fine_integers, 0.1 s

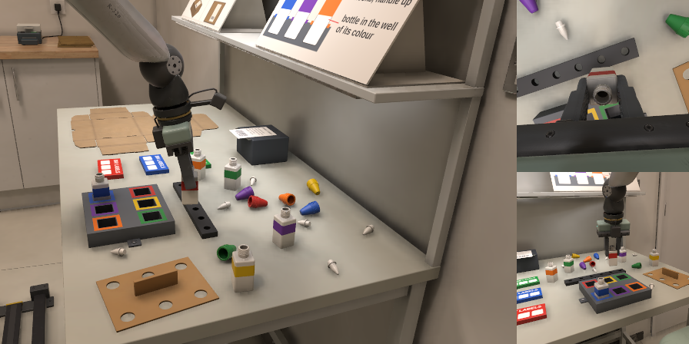R 495 97 102, 20 -5 -98, -24 -97 0, 31. Base. Camera 292 -695 465, 37 84 -39, 92 -38 5
49477,9732,10224,30766,-3761,3177,3077,0,0,0

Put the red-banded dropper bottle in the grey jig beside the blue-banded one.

46314,14625,10225,31104,-2170,3140,2079,1,-2,0
